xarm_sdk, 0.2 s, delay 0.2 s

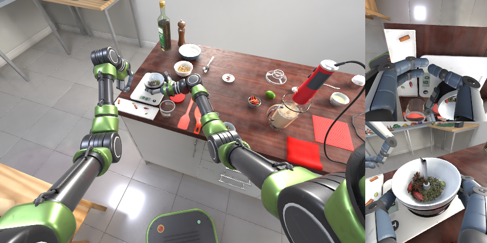R 788 36 59, 71 61 -35, 65 -76 0, 99, tips 0 -57 145, 12 59 147, -12 58 146. L 766 176 75, 3 6 -100, 86 -51 0, 2, tips 0 12 130, 12 -4 131, -12 -10 131. Base. Head -9 56. Camera 107 -10 696, 55 -8 -83, -15 -99 0
right.set_servo_cartesian([787.6, 36.0, 59.4, 179.3, -69.5, 41.4])
right.set_gripper_position(666)
right.move_thumb(0.0, -57.4, 145.4)
right.move_index(11.5, 58.7, 146.5)
right.move_middle(-11.5, 58.4, 146.5)
left.set_servo_cartesian([765.9, 176.2, 74.8, -179.8, -3.6, 59.5])
left.set_gripper_position(12)
left.move_thumb(0.0, 11.6, 129.7)
left.move_index(11.5, -4.2, 130.5)
left.move_middle(-11.5, -10.3, 130.8)
base.move(0.0, 0.0, 0.0)
head.move(-8.5, 56.1)

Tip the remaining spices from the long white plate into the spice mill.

right.set_servo_cartesian([787.5, 36.0, 59.7, 179.3, -69.5, 41.3])
right.set_gripper_position(568)
right.move_thumb(0.0, -29.3, 145.4)
right.move_index(11.5, 35.8, 147.5)
right.move_middle(-11.5, 32.5, 147.4)
left.set_servo_cartesian([765.8, 176.5, 74.5, -179.8, -3.6, 59.6])
left.set_gripper_position(0)
left.move_thumb(0.0, 6.6, 128.6)
left.move_index(11.5, -2.1, 129.5)
left.move_middle(-11.5, -5.7, 129.9)
base.move(-0.1, 0.0, 0.0)
